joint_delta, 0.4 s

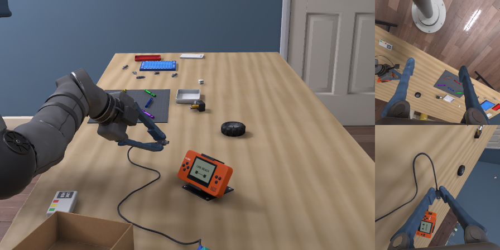R joints 10 50 -32 120 28 -71 144, 562 -316 68, 78 -4 -63, 61 32 73, 10. L joints 113 28 -90 115 -103 110 -151, 394 51 358, 0 0 -100, 39 92 0, 124. Camera -152 -1161 506, 65 68 -34, 72 -70 -1

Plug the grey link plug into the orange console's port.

R356446665457402673567490 L500499500499500501500500
